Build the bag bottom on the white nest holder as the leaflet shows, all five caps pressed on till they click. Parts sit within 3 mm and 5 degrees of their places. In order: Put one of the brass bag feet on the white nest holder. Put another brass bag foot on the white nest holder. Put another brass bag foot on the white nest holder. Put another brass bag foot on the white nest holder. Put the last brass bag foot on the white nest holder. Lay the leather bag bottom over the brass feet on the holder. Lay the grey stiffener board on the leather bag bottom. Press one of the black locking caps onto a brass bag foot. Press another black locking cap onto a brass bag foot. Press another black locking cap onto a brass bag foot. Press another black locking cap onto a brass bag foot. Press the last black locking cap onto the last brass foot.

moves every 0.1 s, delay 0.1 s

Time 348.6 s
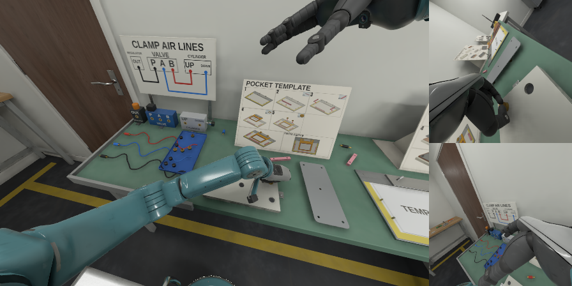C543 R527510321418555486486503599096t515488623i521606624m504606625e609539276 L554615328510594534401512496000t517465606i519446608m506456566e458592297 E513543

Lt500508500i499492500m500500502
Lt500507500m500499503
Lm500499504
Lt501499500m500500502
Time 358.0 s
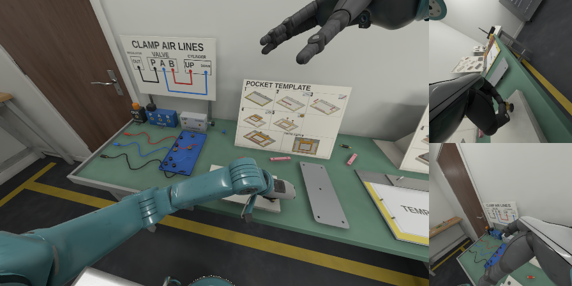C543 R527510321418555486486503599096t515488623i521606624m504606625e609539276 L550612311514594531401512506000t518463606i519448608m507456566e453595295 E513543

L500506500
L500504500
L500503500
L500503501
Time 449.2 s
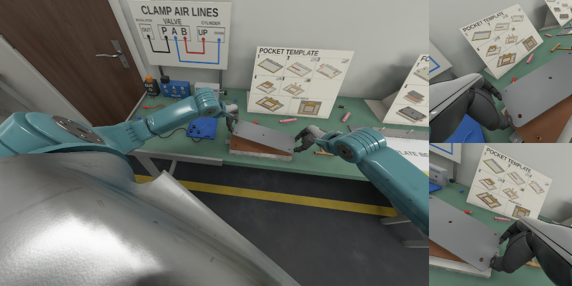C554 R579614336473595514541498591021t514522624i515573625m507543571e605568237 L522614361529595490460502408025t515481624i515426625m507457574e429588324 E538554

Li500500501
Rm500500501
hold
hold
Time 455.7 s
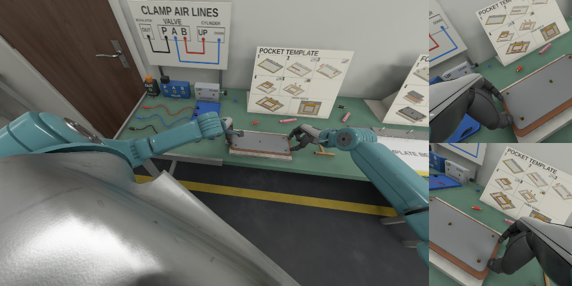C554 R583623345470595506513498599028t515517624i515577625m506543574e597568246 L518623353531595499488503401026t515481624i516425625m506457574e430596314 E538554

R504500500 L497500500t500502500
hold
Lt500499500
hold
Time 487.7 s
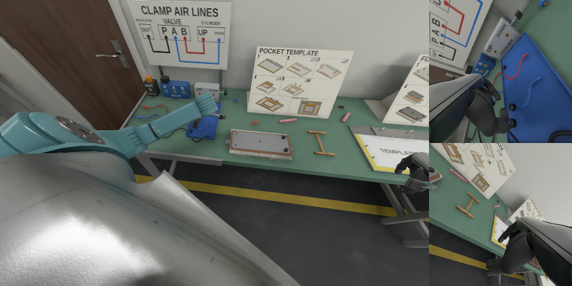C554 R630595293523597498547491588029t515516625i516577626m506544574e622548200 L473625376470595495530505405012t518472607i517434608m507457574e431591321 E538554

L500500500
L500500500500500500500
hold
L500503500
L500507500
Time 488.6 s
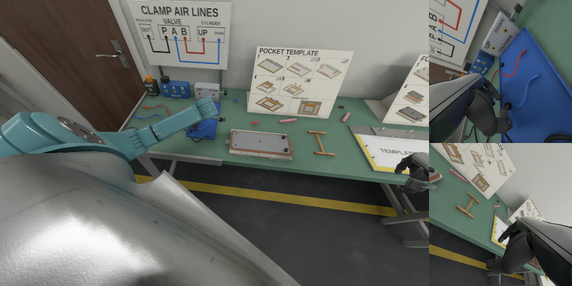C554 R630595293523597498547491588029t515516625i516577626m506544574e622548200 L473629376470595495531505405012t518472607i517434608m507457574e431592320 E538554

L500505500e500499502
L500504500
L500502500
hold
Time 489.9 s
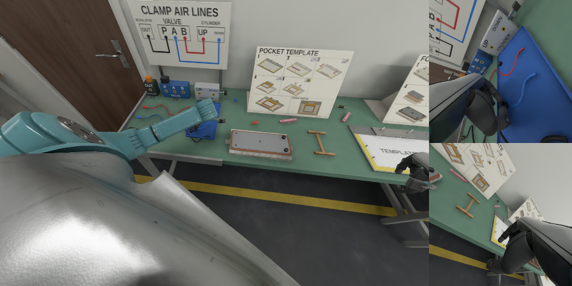C554 R630595293523597498547491588029t515516625i516577626m506544574e622548200 L473631376470595496531505405004t517468607i519443609m507457574e431592320 E538554

Lt501495498i501504498
Li501505498m500500497
Lt500495498i501506497m500500497
Li501507497m500500497
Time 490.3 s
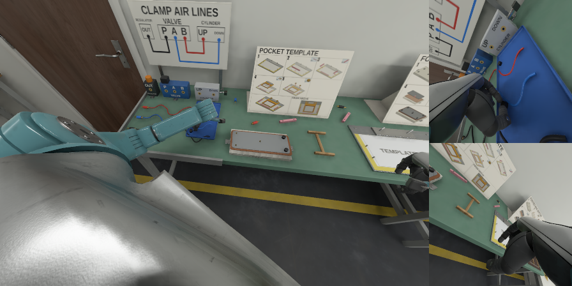C554 R630595293523597498547491588029t515516625i516577626m506544574e622548200 L473631376470595496531505405003t518467607i518442608m507457570e431592320 E538554

Lm500500497
L500494500
L500484500499502500500m500500497
L504475499499506500500
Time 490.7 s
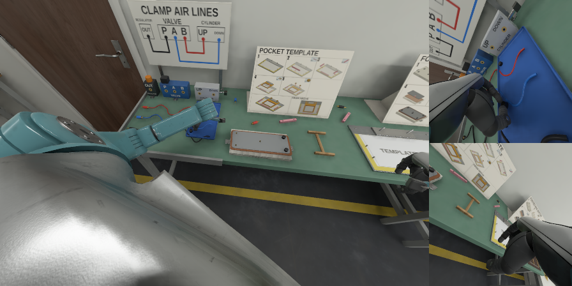C554 R630595293523597498547491588029t515516625i516577626m506544574e622548200 L473629376470595495531505405003t518467607i518442609m507457567e431592320 E538554

L511473496500513500500
L517473494500517500500m500499498
L522474492499519500500
L526476491499519499500
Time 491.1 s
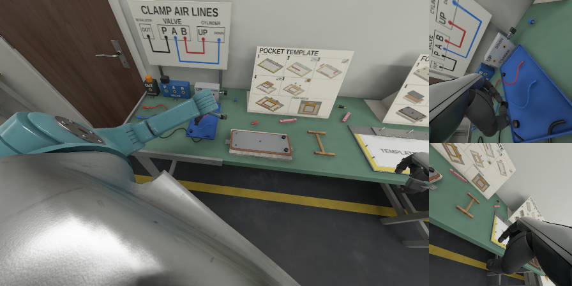C554 R630595293523597498547491588029t515516625i516577626m506544574e622548200 L480616374469595502508505400003t518467607i518442609m507456564e430589323 E538554

L528478490500519499500
L529480490500519499500
L531482489499519499500
L532484489499519499500e513495509
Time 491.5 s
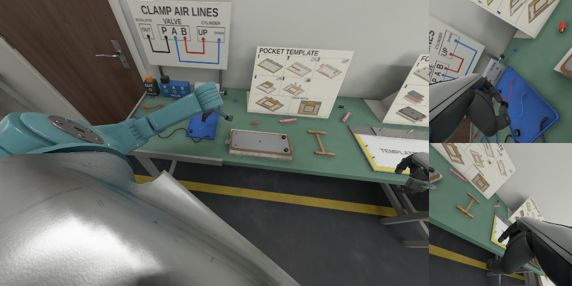C554 R630595293523597498547491588029t515516625i516577626m506544574e622548200 L490609370472595509484504401003t518467607i518442609m507456564e432587326 E538554

L532486489499519499500e513495508
L532489489499518500500e514497506
L533491489499519499500e515498505
L533494489500519499500
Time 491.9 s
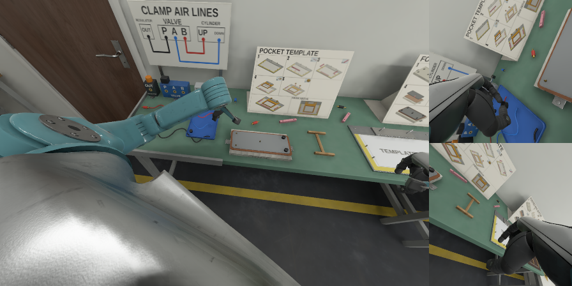C554 R630595293523597498547491588029t515516625i516577626m506544574e622548201 L506603365476596516454503411003t518467607i518442609m507456564e440586329 E538554

L533497488500519499500
L533499488499519499500
L532501489499519499500
L532504489499519499500
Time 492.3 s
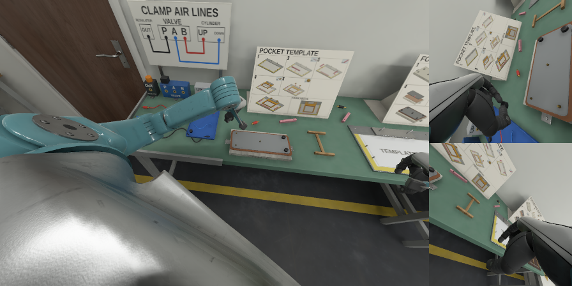C554 R630595293523597498547491588029t515516625i516577626m506544574e622548201 L520602361482596521431503427003t518467607i518442609m507456564e446586330 E538554

L532506489500519499500
L531509489500519499500
L531511489499519499500
L530514490499519498500
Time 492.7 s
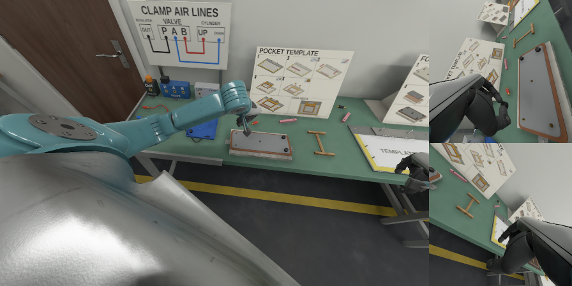C554 R630595293523597498547491588029t515516625i516577626m506544574e622548201 L532605357488596525416503446003t518467607i518442608m507456564e450586330 E538554

L529516491499519498500
L526519491500518499500
L524521492500519499500
L520522493499519499500
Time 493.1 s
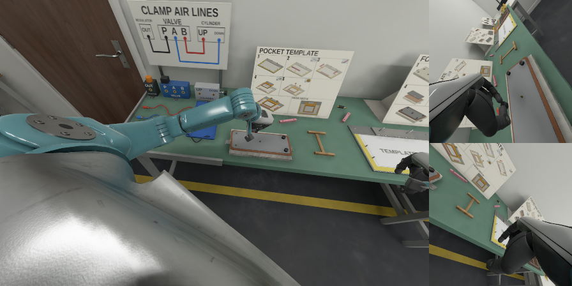C554 R630595293523597498547491588029t515516625i516577626m506544574e622548201 L545612353496596526404504471003t518467607i518442608m507456564e454587330 E538554

L515521495499517499500
L509515497500513499500
L503507499
L500502500
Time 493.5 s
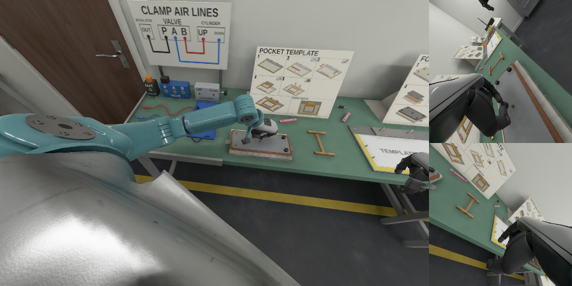C554 R630595293523597498547491588029t515516625i516577626m506544574e622548200 L551620351503597526400505493003t518467607i518442608m507456564e455587329 E538554

hold
hold
L501503500
L501506499
L501507499
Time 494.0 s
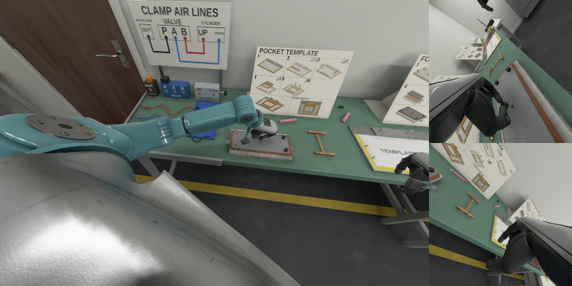C554 R630595293523597498547491588029t515516625i516577626m506544574e622548200 L551620351503597526400505493003t518467607i518442608m507456564e455588329 E538554

L500506500
L500505500
L500505500
L500505500
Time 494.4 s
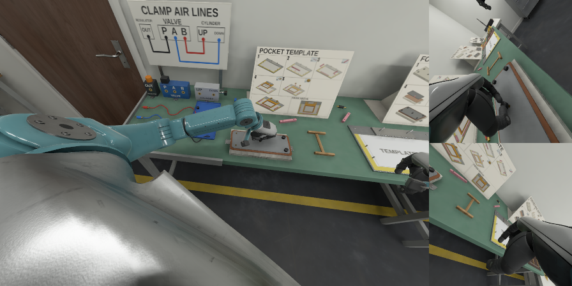C554 R630595293523597498547491588029t515516625i516577626m506544574e622548200 L551623351503597526400505493003t518467607i518442608m507456564e455589328 E538554

L500506500
L500507500
L500507500
L500509500
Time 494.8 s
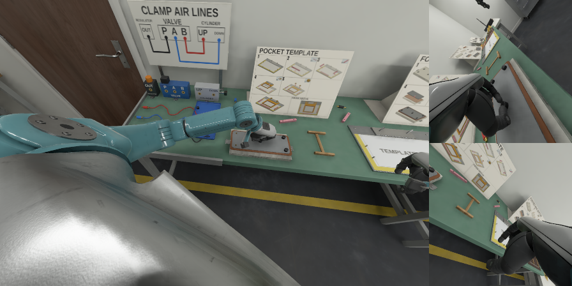C554 R630595293523597498547491588029t515516625i516577626m506544574e622548201 L551625351503597526400505493003t517467607i518442608m507456564e455589328 E538554

L500511500
hold
Lt501497499i501505498m500499499
L499506501t500499500i500502500m500500499
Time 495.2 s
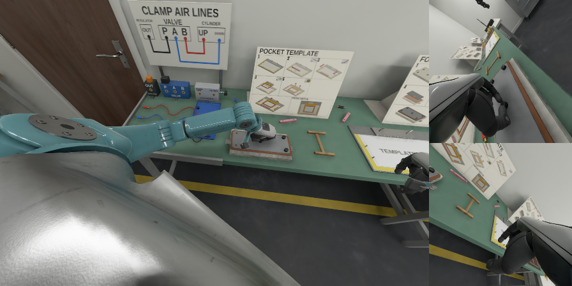C554 R630595293523597498547491588029t515516625i516577626m506544574e622548201 L551625351504596526400506493003t517467606i518442608m507456564e455589328 E538554

L499502501t500501500i500500501m500501500
L500500501t500502500i500499500m500501501
L500499500t500503500i500498500
L500498500t500503500i500496500
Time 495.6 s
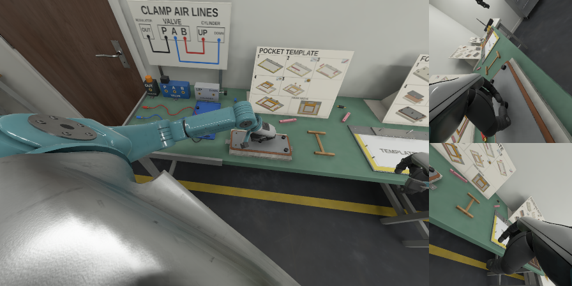C554 R630595293523597498547491588029t515516625i516577626m506544574e622548200 L551625351503597526400505493005t517469606i519441608m507456564e455589328 E538554

Lt500504501i499493500m500500503
Lt500502500m500500506
Lm500500506
Lm500500506
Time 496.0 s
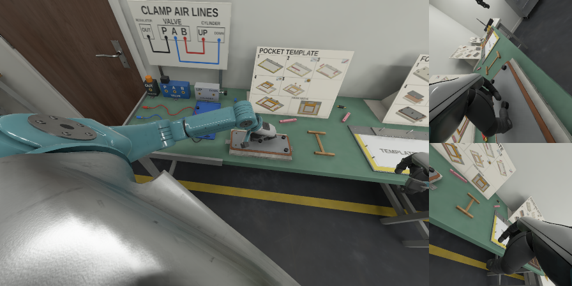C554 R630595293523597498547491588029t515516625i516577626m506544574e622548200 L551625351503597526400505493012t517472606i518435608m507456568e455589328 E538554

L499494501500499500500t500501500m500500505
L498484501500497500500
L492477507500493500500
L482478515500487500500
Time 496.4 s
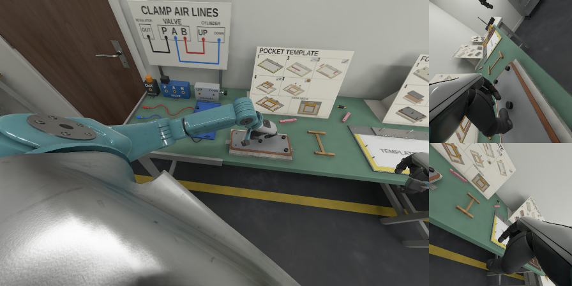C554 R630595293523597498547491588029t515516625i516577626m506544574e622548200 L549619352502597526401505488013t517473606i518434608m507456574e455588329 E538554

L472482523501483501500
L466486529501482501500
L462489532501482501500
L460492534501482501500e476491506
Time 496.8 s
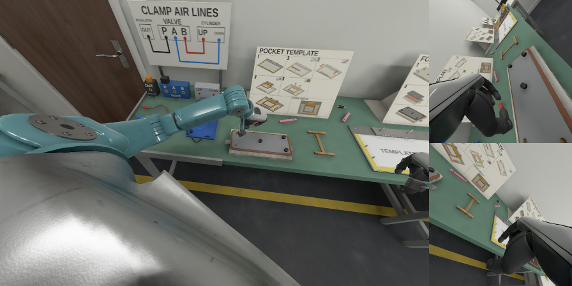C554 R630595293523597498547491588029t515516625i516577626m506544574e622548200 L535613363494596526407505463013t517473606i518434608m507456574e447586331 E538554

L459495534501482501500e476490505
L459497534501483501500
L459499534501484501500
L459501535501483502500
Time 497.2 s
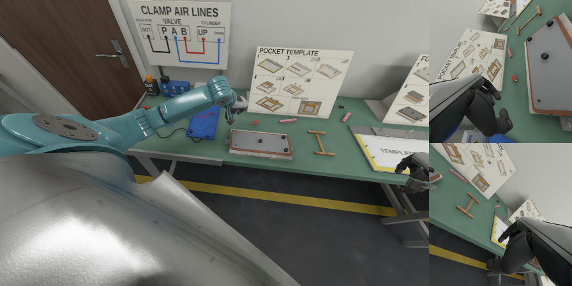C554 R630595293523597498547491588029t515516625i516577626m506544574e622548200 L520611376488596525418504444013t517473606i518434608m507456574e439583332 E538554

L459503535501483502500
L460505535501483501500
L460508534501483501500
L460509534501483501500
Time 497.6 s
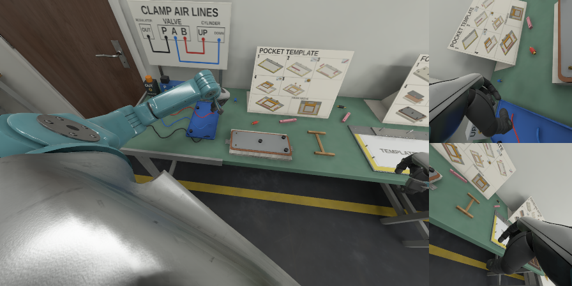C554 R630595293523597498547491588029t515516625i516577626m506544574e622548200 L500613392479595522436504423013t517473606i518434608m507456574e430579332 E538554

L460511533501483501500
L461514532501483501500
L464516530502484501500
L469517526502484501500
